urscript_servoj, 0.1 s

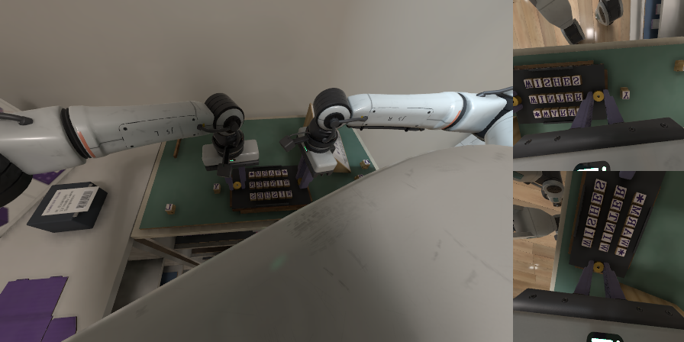R joints 54 75 -67 133 -104 87 164, 315 -297 49, 0 0 -100, 95 -30 0, 23. L joints 92 -8 -106 78 -84 75 -115, 399 -109 49, 0 0 -100, 34 94 0, 25. Torso joints 352. Base. Head -28 55. Camera 133 -34 510, 50 -27 -82, -48 -88 0
servoj([0.9461, 1.3087, -1.1703, 2.3187, -1.8213, 1.5257, 2.8592]) # right
rq_move(209) # right
servoj([1.6089, -0.1410, -1.8428, 1.3586, -1.4721, 1.3056, -2.0038]) # left
rq_move(206) # left
set_torso([0.352])
set_base([0.000, 0.000, 0.0000])
set_head([-0.4963, 0.9628])

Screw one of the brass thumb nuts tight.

servoj([0.9429, 1.3074, -1.1721, 2.3141, -1.8256, 1.5221, 2.8591]) # right
rq_move(254) # right
servoj([1.6056, -0.1420, -1.8448, 1.3561, -1.4734, 1.3036, -2.0010]) # left
rq_move(225) # left
set_base([0.000, 0.000, -0.0004])
set_head([-0.4938, 0.9630])
